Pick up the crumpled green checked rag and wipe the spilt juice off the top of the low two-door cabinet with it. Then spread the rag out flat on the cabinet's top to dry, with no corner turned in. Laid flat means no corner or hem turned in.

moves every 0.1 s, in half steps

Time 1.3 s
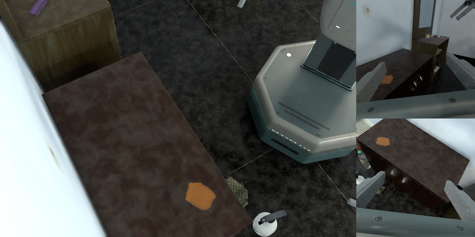C562 R535686448460573445415493553128e529668557 L619711322415507552549479584128e733747336

R502498501 L502498501
R500510496502496496500
R495530485501492492500
R490562472503484484500
R483590458502478475500
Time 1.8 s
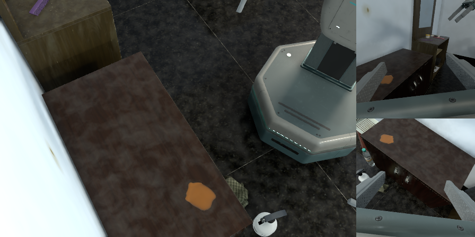C562 R534692445467576444413497548128e527672555 L619711322415507552549479584128e733747336

R482612449504472469500
R484626445503468467500
R492632447502468468500e464678437
R499634450502468470500e480676439
R508636456503472473500e498654454
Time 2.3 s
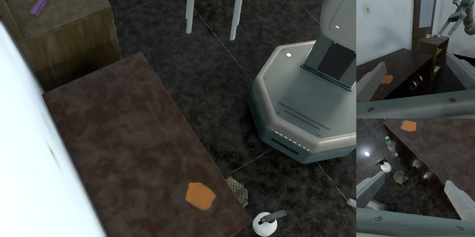C562 R531715435494581442406515531128e517706543 L619711322415507552549479584128e733747336

R516636461502474475500e511646463
R524638464500476478500
R528638469500476480500
R534638471500478485500
R538636472499480487500
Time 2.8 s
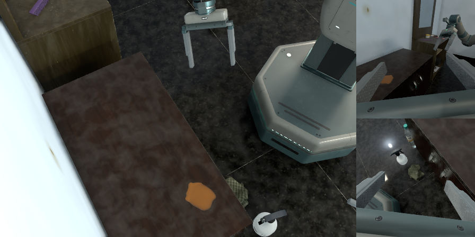C562 R536745427519580443406531512128e521734538 L619711322415507552549479584128e733747336

R541636474498482488500
R545634475498482490500
R547634476497484492500
R549634477496484494500
R549634477497486497500
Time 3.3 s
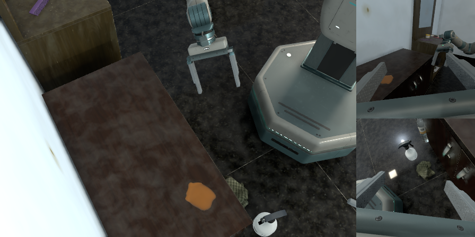C562 R545773422531577445407537500128e531753536 L619711322415507552549479584128e733747336

R549634477496488498500
R549632475496490500500e565580490
R548632473495490502500
R549630471494492504500
R548630468496492505500
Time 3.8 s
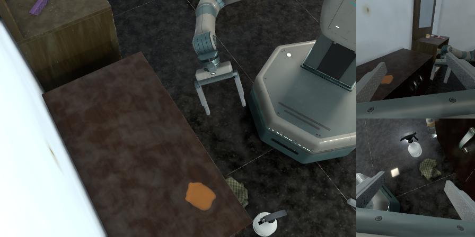C562 R554800416535576445407537492128e543769535 L619711322415507552549479584128e733747336

R547630466495494507500
R546630463494494508500
R543632459495496511500
R542630457495498513500
R540630452494498515500e575562462
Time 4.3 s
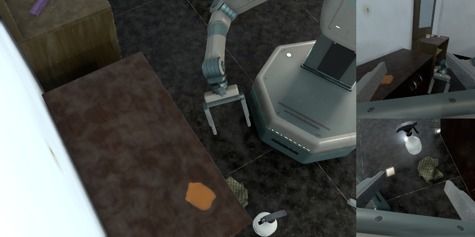C562 R563827408533576444406531487128e556781530 L619711322415507552549479584128e733747336

R537628448493498517491
R531626441494500519500
R526624437493502521478
R520624431493502523500
R516622426493504523489
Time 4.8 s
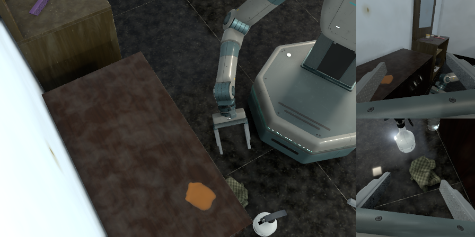C562 R569852395523577440403518486095e570792520 L619711322415507552549479584128e733747336

R513618423494504526500
R510612424494504526495
R507596431494504524500
R505576446496504520500
R503548462
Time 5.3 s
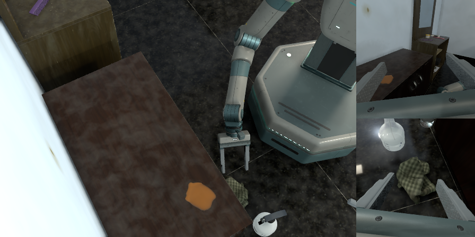C562 R571873382509577437401502488090e582799506 L619711322415507552549479584128e733747336

R501526481
hold
hold
hold
hold
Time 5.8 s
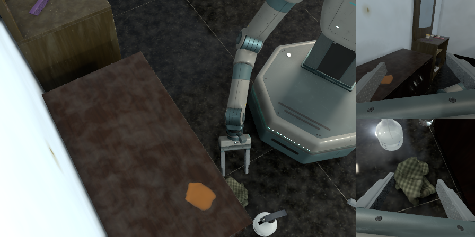C562 R571875380508577436401500488090e584800503 L619711322415507552549479584128e733747336

hold
hold
hold
R499496502
hold
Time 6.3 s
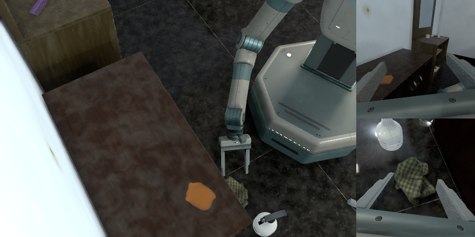C562 R571875380508577436401500488090e584800503 L619711322415507552549479584128e733747336

hold
hold
R498502499499500502493
R490514494497506501500
R479530487497512501485
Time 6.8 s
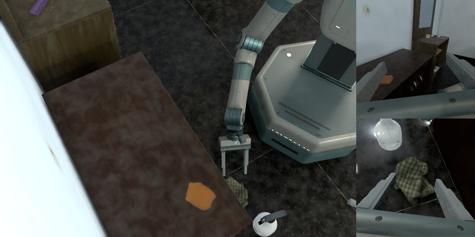C562 R570876380506576436401500490070e584800503 L619711322415507552549479584128e733747336

R464554478498522499500
R451574471498530499484
R440588466496538500500
R438596467496540500492
R447594471496536500500
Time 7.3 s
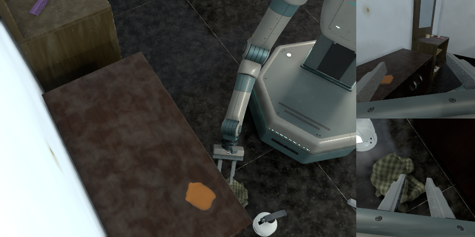C562 R560890374494575434400500509044e589801491 L619711322415507552549479584128e733747336

R460590477497526501500
R475578483499516502500
R485566489
R494552493500504500500
R496544498
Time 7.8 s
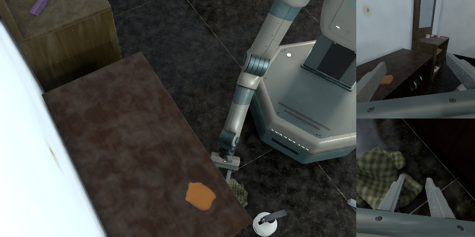C562 R555906370486574434402500521044e587799474 L619711322415507552549479584128e733747336

R495528502
R495514502502502501500
hold
R500500500500500500460
R501500503500500500460
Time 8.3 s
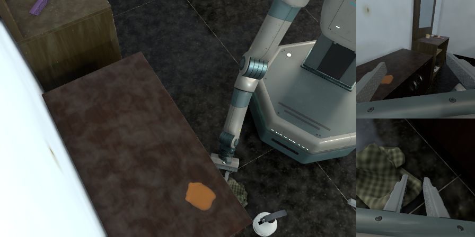C562 R555909370486574435402500521017e584797469 L620711322415507552549479584128e733747336

R499498502500500500468
hold
hold
hold
hold
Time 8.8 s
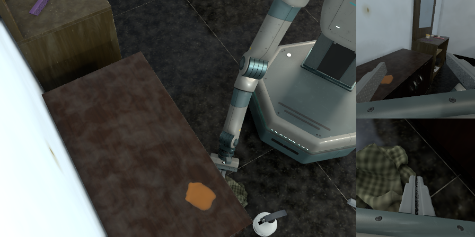C562 R555909370486574435402500522003e584797469 L619711322415507552549479584128e733747336

hold
hold
R503498499
hold
hold
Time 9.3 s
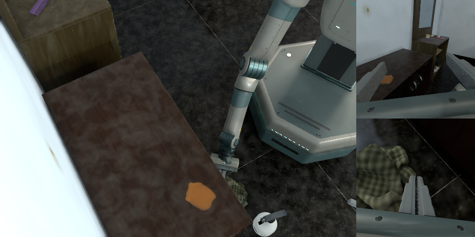C562 R555909370486574435402500522003e584797469 L619711322415507552549479584128e733747336

hold
R512476503500494500500
R519452506500486500500
R528418512500476500500
R531392515499470502500
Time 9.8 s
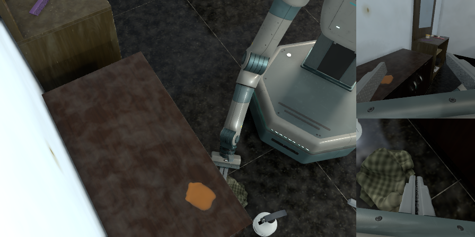C562 R558902371491575434401500514003e587799477 L620711322415507552549479584128e733747336

R541374517500464500500
R547366518500460500500
R551360517500458500500
R553360518500458500500
R555360519501458498500
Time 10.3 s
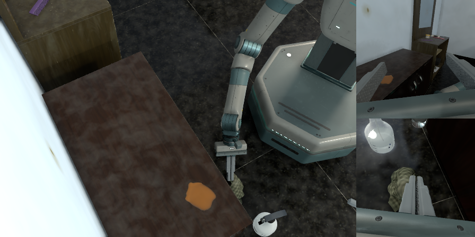C562 R566878374505575434400499491003e581799497 L619711322415507552549479584128e733747336

R553358518501458498500
R552358515501458498500
R549358512501460498500
R544356508501464498500
R540356504501466498500
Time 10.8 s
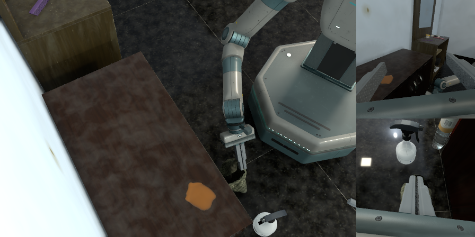C562 R576848377523576439407499463003e568794503 L619711322415507552549479584128e733747336

R536356498501470498500
R532354492499474497500
R528354486499478497500
R522354483499482497500
R518356477497486497500
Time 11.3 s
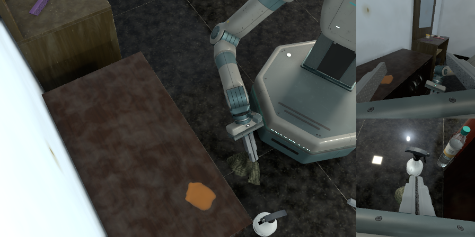C562 R581819375533576443414499449003e555788497 L619711322415507552549479584128e733747336

R514356471497490497500e460472431
R508358466497494497500e465472423
R505358461497496497500e468468415
R503358458496498498500e468464411
R501358455494500498500e470458407
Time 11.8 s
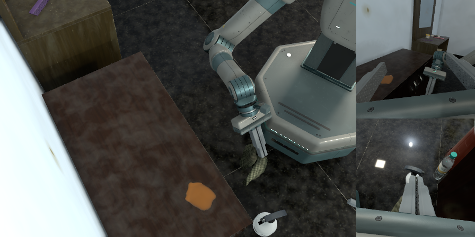C562 R583791368536574443416500446003e548781482 L619711322415507552549479584128e733747336

R499358456494500498500e470454405
R499358456e471450403
R499358456495500496500
R499358456
R499358456495502496500
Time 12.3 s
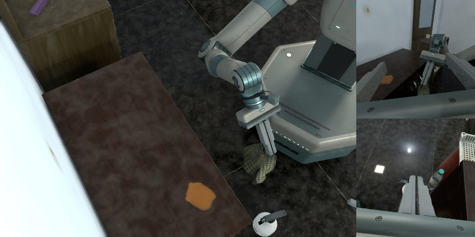C562 R582762359537572441416500447003e542771463 L619711322415507552549479584128e733747336

R499358456
R499360456494502498500e485422402
R499358456e488418404
R495360455494502498500e490414409
R487360453
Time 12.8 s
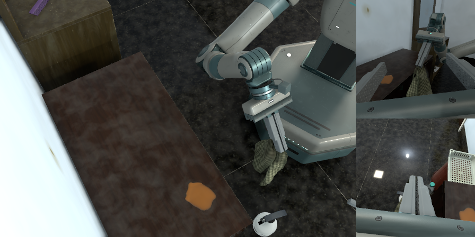C562 R582737350538570439415500447003e538755443 L619711322415507552549479584128e733747336

R473366452496504498500e469390439
R456372451496506498500e463384454
R430386449496508498500
R411400448498512499500
R392422448498514499500
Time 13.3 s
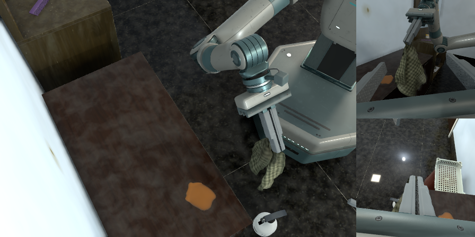C562 R572713340536568437413500451003e532733433 L619711322415507552549479584128e733747336

R378440451500514500500
R368458453501516503500
R362470457501516503500
R359480458501518503500e486446496
R360492461501518503500e490450494
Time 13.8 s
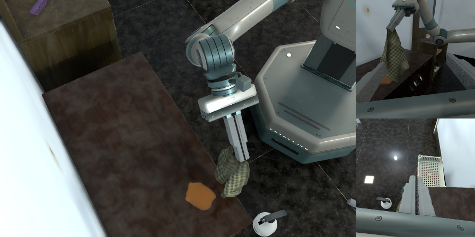C562 R544704329529569434408501461003e528719432 L619711322415507552549479584128e733747336

R372520464503516503500e494472498
R389554469505514504500e497494501
R422592478505510504500e501530509
R453616487e502556516
R480628496503504503500e506574522
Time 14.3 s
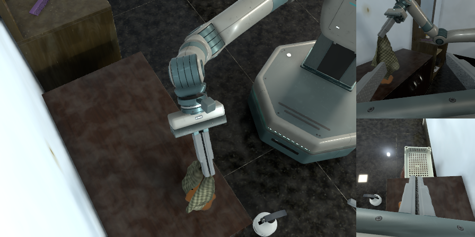C562 R526718324523572434405500467003e527719433 L619711322415507552549479584128e733747336

R493632501504502502500e510580524
R499632502504502502500
R501634503504500502500
R501634503504500502500
R501632503504500502500
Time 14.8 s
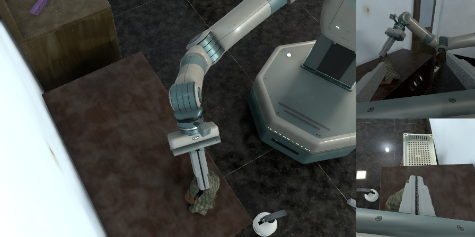C562 R526745323522574436405500468003e529734439 L619711322415507552549479584128e733747336

R501632503504500502500
R501632503506500502500e524562515
R501632503
R502626501504500502500
R501606503504500502500
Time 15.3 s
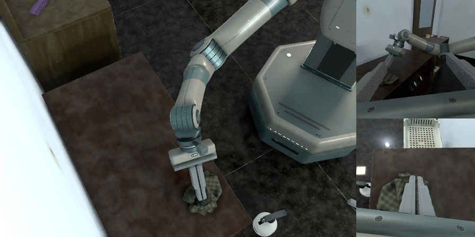C562 R526771323521576438405500468003e533747443 L619711322415507552549479584128e733747336

R499582502
R499550502
R499526502
hold
hold
